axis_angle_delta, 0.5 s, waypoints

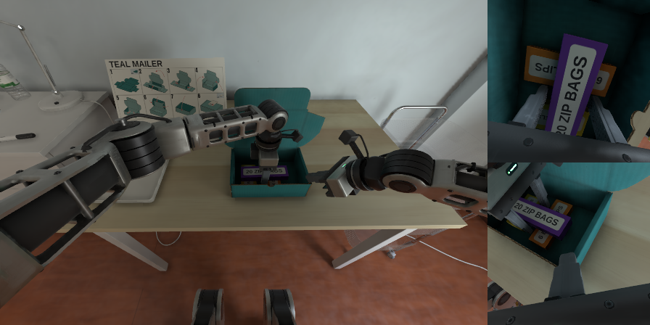R 411 -191 826, 50 43 -75, 65 -76 0, 0. L 469 -65 778, 0 0 -100, -100 -1 0, 58. Base. Head 0 48. Camera 118 0 1215, 67 0 -74, 0 -100 0

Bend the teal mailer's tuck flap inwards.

right position: 0.0 -0.1 -0.9; rotation: -0.41 0.87 -0.27 1.3; gripper: 0.0
left position: 0.2 0.6 11.7; rotation: -1.00 0.08 0.01 3.5
base: 0.0 0.0 0.0
